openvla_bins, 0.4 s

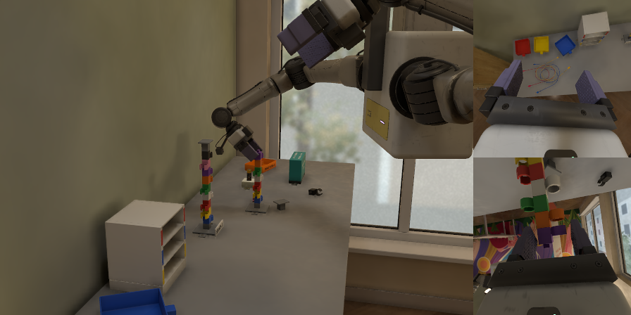R 65 -14 1788, 68 73 1, 24 -24 94, 60. L 102 -175 811, -76 57 32, 41 3 91, 94. Base. Camera 643, 0 -97 -25

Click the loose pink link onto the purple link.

127 124 127 129 128 129 162 128 128 128 128 128 128 255 128 128 128
